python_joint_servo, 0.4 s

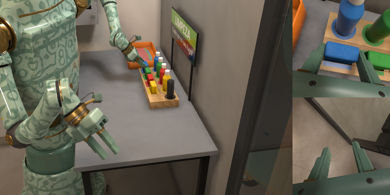R joints 24 12 11 123 150 127 43, 511 -333 214, 64 0 -77, 77 -1 64, 41. L joints 49 99 -103 129 4 -59 -42, 295 505 78, 59 34 -74, 51 -86 1, 57. Torso joints 349. Base. Camera 824 -864 763, -30 80 -52, 94 35 0
right.servo_j([0.410, 0.210, 0.191, 2.146, 2.625, 2.216, 0.746])
right.gripper.move(0.041)
left.servo_j([0.850, 1.728, -1.802, 2.253, 0.064, -1.034, -0.725])
left.gripper.move(0.057)
torso.move(0.349)
base.move(0.000, 0.000, 0.000)

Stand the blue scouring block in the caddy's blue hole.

right.servo_j([0.412, 0.210, 0.187, 2.145, 2.622, 2.216, 0.747])
left.servo_j([0.843, 1.707, -1.808, 2.233, 0.052, -1.037, -0.707])
left.gripper.move(0.055)
